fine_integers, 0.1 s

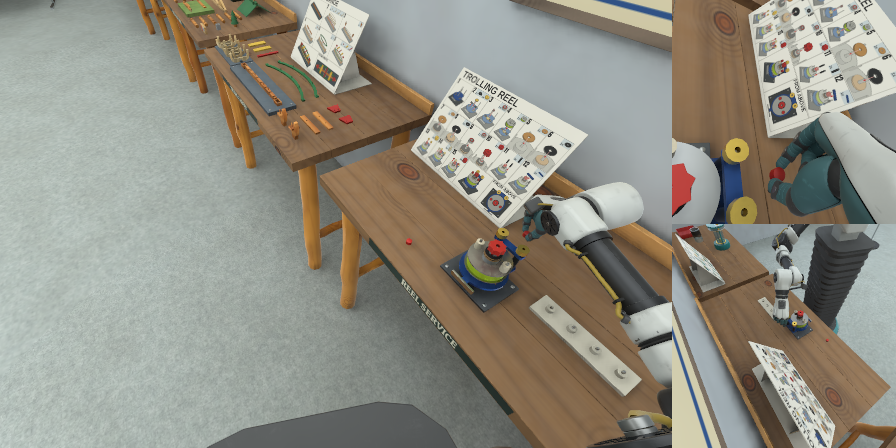R 459 -547 971, 0 -1 -100, 96 -28 0, 4, tips 15 34 124, 16 60 125, 6 44 66, -10 42 59, -21 41 53. Base. Camera 67 -20 1554, 64 -11 -76, -18 -98 0
45887,-54693,97070,25116,18742,-60,366,1531,3379,12411,1600,6043,12528,635,4449,6584,-1010,4184,5890,-2146,4070,5307,0,0,0

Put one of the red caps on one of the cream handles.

44511,-52922,99811,26643,16635,38,11,1631,4280,12111,1700,5143,12228,682,4442,6462,-1011,4286,5709,-2146,4170,5107,8,-3,0
